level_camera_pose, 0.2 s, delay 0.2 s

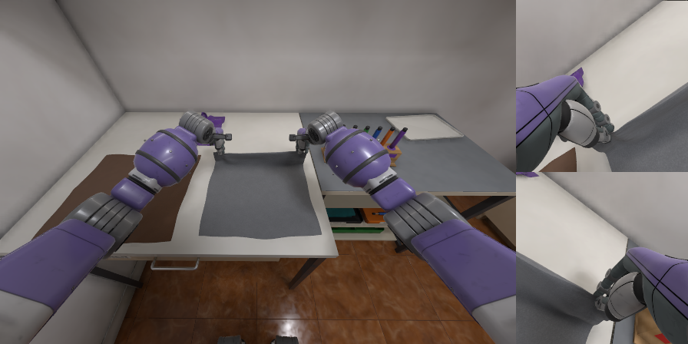R 165 458 508, 0 100 5, 1 -5 100, 0, tips 16 47 121, 21 56 126, 4 54 124, -12 50 122. L -148 458 511, 0 100 5, -1 5 -100, 0, tips 14 -40 125, 24 -48 125, 6 -50 125, -10 -43 56. Base. Head 0 49. Camera 1327, 0 75 66, 100 0 0
R541615377500600505501495600000t500500500i500500500m500500500r500500500 L463614378500600505499505400000t500500500i500500500m500500500r500500500 B500500500 E500500

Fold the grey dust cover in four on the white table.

R541623384500600501501499600000t506534478i497473486m501488494r500501500 L463623385500600501499501400000t508452470i493521489m497521485
